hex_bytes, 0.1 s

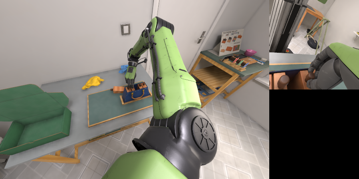R -19 482 463, 0 99 -13, -33 -12 -94, 11, tips 16 33 125, 25 62 126, 7 56 125, -10 43 55. Base. Head -49 49. Camera 644, 0 75 66, 100 0 0

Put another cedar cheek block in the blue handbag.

8007FF7F3800800800CB57FF7DB80180082E8008008427FF800800800800800800800800
